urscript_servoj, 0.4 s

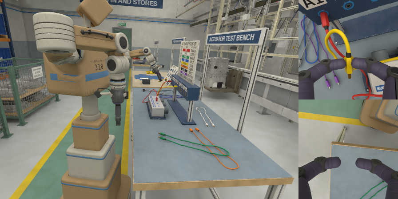R joints 113 61 -109 130 -84 9 51, 297 -354 241, 1 0 -100, -29 96 -1, 22, tips 0 -20 130, 0 19 131. L joints 29 76 -15 87 -72 -22 174, 434 609 230, 50 16 -85, 4 -99 -16, 7, tips 0 12 130, 0 -11 130. Torso joints 591. Base. Camera 479 -947 550, -9 94 -32, 99 12 5
servoj([1.9797, 1.0566, -1.8944, 2.2633, -1.4698, 0.1605, 0.8892]) # right
rq_move(210) # right
set_thumb([0.000, -0.020, 0.130]) # right
set_index([0.000, 0.019, 0.131]) # right
servoj([0.5049, 1.3299, -0.2556, 1.5210, -1.2569, -0.3849, 3.0372]) # left
rq_move(241) # left
set_thumb([0.000, 0.012, 0.130]) # left
set_index([0.000, -0.011, 0.130]) # left
set_torso([0.591])
set_base([0.000, 0.000, 0.0000])

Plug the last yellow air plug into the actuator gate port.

servoj([1.9671, 1.0565, -1.9003, 2.2613, -1.4610, 0.1452, 0.8877]) # right
servoj([0.0537, 1.0652, 0.2806, 1.8218, -1.0816, -0.5929, 2.9769]) # left
rq_move(255) # left
set_thumb([0.000, 0.003, 0.123]) # left
set_index([0.000, 0.003, 0.121]) # left
set_torso([0.595])
